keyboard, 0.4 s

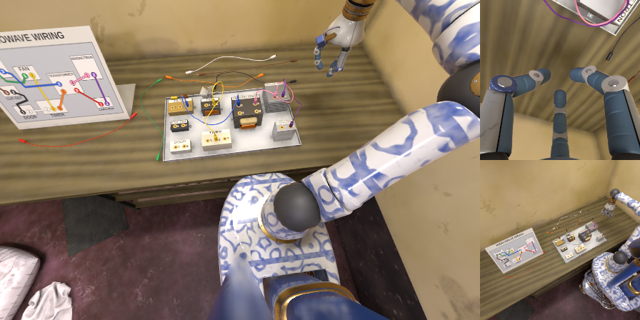R 279 411 504, 2 100 0, -3 0 100, 29, tips 0 -22 147, 20 11 147, -19 11 147. Base. Head -7 66. Camera 1455, 0 91 41, 100 0 0

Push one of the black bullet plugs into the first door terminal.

> a21 f46 w89 i1 q8 j1
